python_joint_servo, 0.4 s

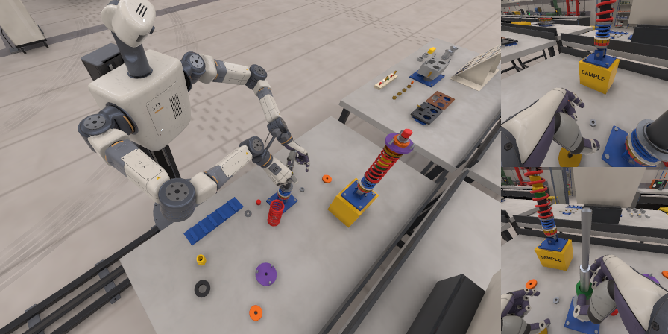R joints 83 12 -97 93 33 -70 132, 613 104 218, 24 52 -82, 91 -42 0, 18, tips 17 23 107, 17 69 108, 6 44 68, -10 41 61, -21 41 55. L joints 49 55 -70 103 25 -47 107, 619 224 125, 29 -50 -82, -87 -50 0, 48, tips 15 -4 124, 15 -90 126, 6 -44 74, -10 -40 66, -21 -39 59. Torso joints 679. Base. Camera 721 -455 987, -28 54 -80, 87 49 3
right.servo_j([1.444, 0.206, -1.690, 1.627, 0.579, -1.220, 2.308])
right.gripper.move(0.018)
right.move_thumb(0.017, 0.023, 0.107)
right.move_index(0.017, 0.069, 0.108)
right.move_middle(0.006, 0.044, 0.068)
right.move_ring(-0.010, 0.041, 0.061)
right.move_little(-0.021, 0.041, 0.055)
left.servo_j([0.864, 0.961, -1.214, 1.805, 0.436, -0.828, 1.861])
left.gripper.move(0.048)
left.move_thumb(0.015, -0.004, 0.124)
left.move_index(0.015, -0.090, 0.126)
left.move_middle(0.006, -0.044, 0.074)
left.move_ring(-0.010, -0.040, 0.066)
left.move_little(-0.021, -0.039, 0.059)
torso.move(0.679)
base.move(0.000, 0.000, 0.000)

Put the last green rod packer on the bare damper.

right.gripper.move(0.055)
right.move_thumb(0.014, -0.004, 0.124)
right.move_index(0.014, 0.101, 0.125)
right.move_middle(0.006, 0.044, 0.073)
right.move_ring(-0.010, 0.040, 0.064)
right.move_little(-0.021, 0.039, 0.057)
left.gripper.move(0.049)
left.move_thumb(0.015, -0.003, 0.124)
left.move_index(0.015, -0.091, 0.126)
left.move_middle(0.007, -0.044, 0.073)
left.move_ring(-0.010, -0.041, 0.066)
left.move_little(-0.021, -0.040, 0.059)
